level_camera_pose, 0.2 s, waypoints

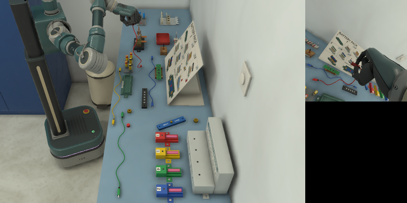R -86 711 1298, 31 95 0, 95 -31 0, 0, tips 17 37 105, 19 57 108, 6 45 62, -10 43 56, -22 42 51. Base. Camera 1040, 1 69 72, 100 -1 0
R479678575531595500595469500000t500500500i500500500m500500500r500500500l500500500 B500500500

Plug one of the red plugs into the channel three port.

R479678574t504525481i507472475m500499501r500499500 B493484502
